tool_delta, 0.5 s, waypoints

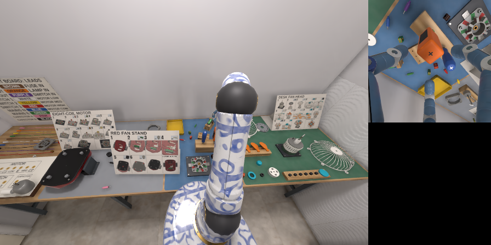R 228 539 529, -3 100 -4, -94 -4 -33, 70, tips 0 -43 146, 37 21 146, -38 22 146. Base. Head -15 45. Camera 1612, 0 71 71, 100 0 0

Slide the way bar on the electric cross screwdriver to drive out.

R474453526469527449501t500500500i500500500m500500500 B500500500 E501500
